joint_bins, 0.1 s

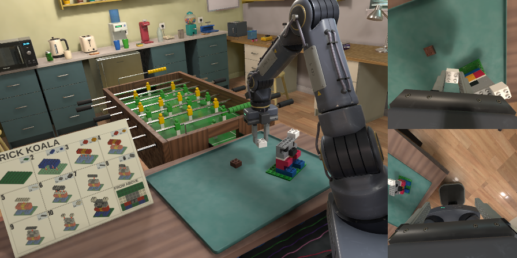R joints 92 -42 96 82 22 95 8, 376 -34 380, 0 0 -100, 0 -100 0, 110. L joints -6 26 -48 102 3 48 -10, 389 438 121, 0 1 -100, 47 -88 -1, 30. Torso joints 572. Base. Camera -637 341 642, 86 29 -41, 28 -96 -10

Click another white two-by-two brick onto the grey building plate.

128 128 128 128 128 128 128 255 125 124 129 129 122 131 119 1 128 128 128 128
